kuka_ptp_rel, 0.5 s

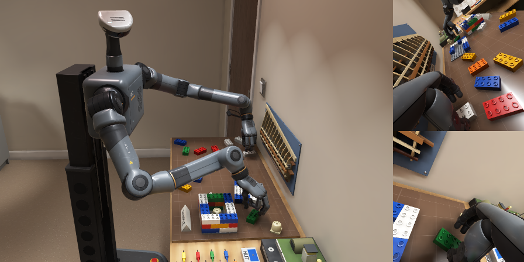R joints 23 33 -34 96 8 -80 65, 619 -235 63, -2 0 -100, 90 -44 -1, 42, tips 16 18 124, 26 76 125, 6 76 125, -13 40 66. L joints 41 55 -40 75 99 -66 -63, 619 285 66, 2 0 -100, -28 96 -1, 43, tips 16 -17 124, 26 -76 125, 6 -76 124, -13 -40 66. Torso joints 740. Base. Camera 477 -1283 825, -7 91 -40, 100 8 2

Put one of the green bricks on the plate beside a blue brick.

R: PTP_REL {A1 -0.48, A2 -1.01, A3 -1.24, A4 -3.15, A5 -1.52, A6 3.73, A7 0.76}
L: PTP_REL {A1 -0.02, A2 0.03, A3 0.01, A4 0.06, A5 0.00, A6 0.01, A7 0.02}
L: GRIP(42.3)
